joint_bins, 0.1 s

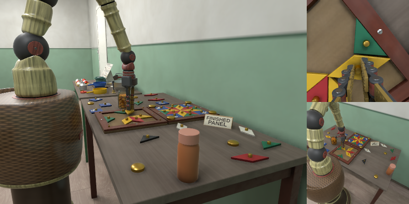R joints -37 16 35 106 0 23 56, 405 282 59, 0 0 -100, 33 94 0, 12. Torso joints 308. Base. Camera 465 -935 371, 6 97 -23, 100 -6 0

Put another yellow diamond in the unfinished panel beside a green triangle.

128 129 128 127 128 127 126 0 128 128 128 128
